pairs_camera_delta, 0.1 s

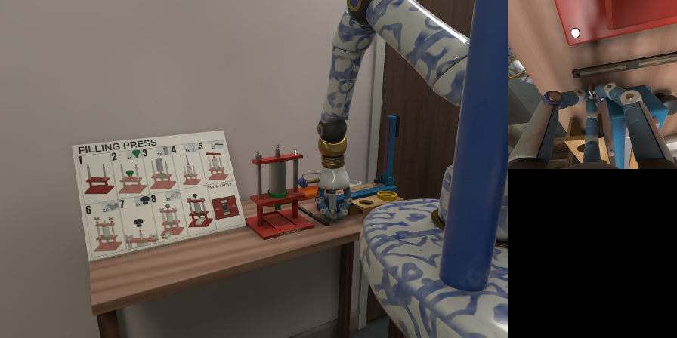R 226 133 991, 9 95 29, 26 -31 92, 10, tips 0 -11 145, 12 6 146, -13 6 147. Base. Camera 1137, -3 -96 -27

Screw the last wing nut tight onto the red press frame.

position x=+0 y=-2 z=+0 grip=-10 thumb thumb_x=+0 thumb_y=+13 thumb_z=-7 index index_x=-22 index_y=-10 index_z=-14 middle middle_x=+23 middle_y=-11 middle_z=-14 | base forward=+0 left=+0 turn_left=+0.0
